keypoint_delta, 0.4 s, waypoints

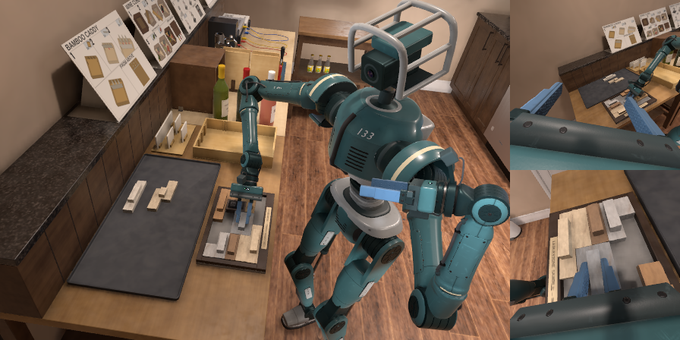R 31 936 918, -8 71 -70, -99 0 12, 22. L 282 485 591, -87 24 44, 50 43 75, 110. Base. Camera 982, 5 61 79, 100 -8 0

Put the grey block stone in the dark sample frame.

R500500500512500499488500501 L500500500
